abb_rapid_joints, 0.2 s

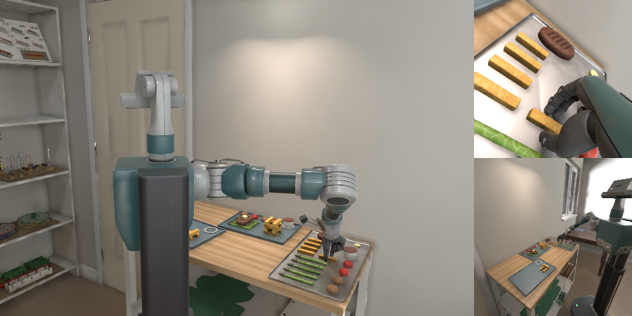R joints 79 120 -120 99 50 -18 57, 216 -646 19, 3 2 -100, 71 -70 1, 24, tips 15 27 124, 24 66 125, 6 66 125, -10 40 66, -22 39 59. Torso joints 748. Base. Camera -922 28 691, 95 -24 -22, -24 -97 3
MoveAbsJ [79.2,120.2,-119.7,98.7,50.1,-18.5,56.6], vmax, fine, tool0;
g_MoveTo 23.6;
Set_thumb [14.8,27.3,124.3];
Set_index [23.8,65.9,125.4];
Set_middle [6.5,65.9,125.0];
Set_ring [-10.0,40.0,65.8];
Set_little [-21.6,39.4,59.4];
Set_torso [747.7];
Set_base [0.0,0.0,0.0];

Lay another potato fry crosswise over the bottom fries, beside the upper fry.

MoveAbsJ [79.0,120.1,-119.5,98.5,50.3,-18.2,56.5], vmax, fine, tool0;
g_MoveTo 14.2;
Set_thumb [14.8,32.2,124.3];
Set_index [23.7,61.3,125.3];
Set_middle [6.5,60.9,125.0];
Set_ring [-10.0,40.0,65.4];
Set_little [-21.3,39.5,59.4];
